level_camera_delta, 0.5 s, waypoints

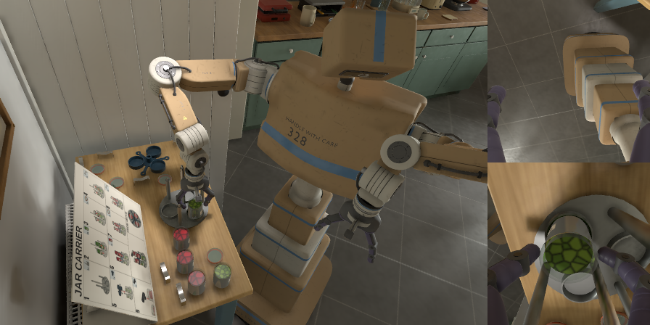R -81 889 678, 0 100 0, -97 0 -23, 58, tips 0 -38 146, 0 37 147. L 330 681 428, 0 100 0, -82 0 57, 126, tips 0 75 146, 0 -74 147. Base. Camera 955, 7 70 71, 99 -10 0

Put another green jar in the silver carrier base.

R505470495500500500507t500497500i500504500 L501500500500500500500 B500500500
